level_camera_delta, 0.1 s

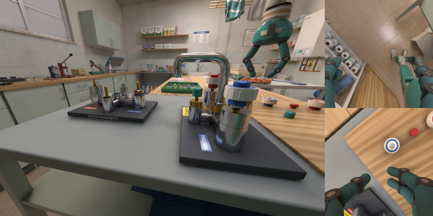R 338 20 407, 2 100 -2, 71 -3 -70, 29, tips 0 -24 145, 12 23 147, -12 22 147. L -421 -107 -172, -1 100 0, 79 0 62, 126, tips 0 75 145, 12 -74 147, -12 -74 147. Base. Head -38 20. Camera 1010, 0 34 94, 100 0 0

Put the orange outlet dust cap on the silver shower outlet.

R560515508500505499499t500500500i500500500m500500500 L500501500500500500500 B500500500 E501500
